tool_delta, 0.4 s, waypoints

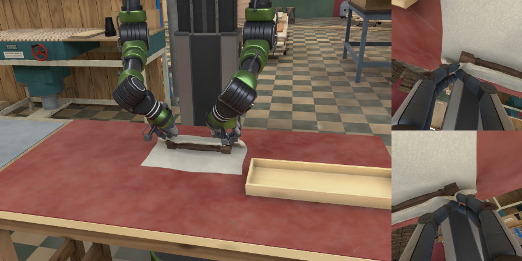R -116 496 1089, 10 77 63, -90 -19 39, 0, tips 0 -5 147, 12 7 147, -12 6 147. L 84 493 1039, 25 78 58, -97 19 16, 0, tips 0 6 146, 12 -5 148, -12 -5 147. Base. Camera 559, -2 41 91, 100 5 0

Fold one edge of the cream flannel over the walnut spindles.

R525495494500486508501t500511494i500491496m500491496 L522504495497486488500t500489494i500509495m500509496 B501500500
